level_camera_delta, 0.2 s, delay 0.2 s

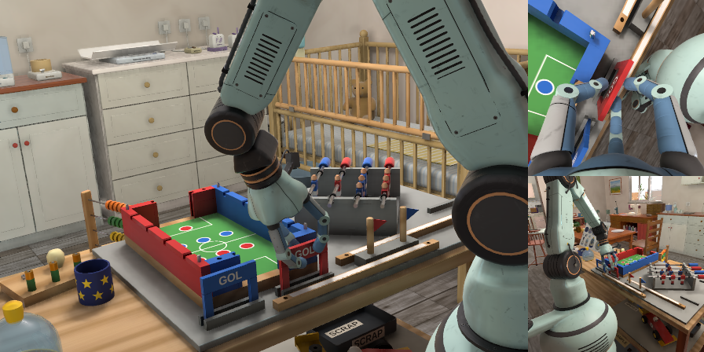R 36 407 925, 35 91 23, 56 -1 -83, 27, tips 0 -21 147, 19 11 147, -18 11 147. Base. Camera 489, -2 29 96, 100 7 0

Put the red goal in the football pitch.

R500499500500501500490t500505500i496498500m504497500 B500500500
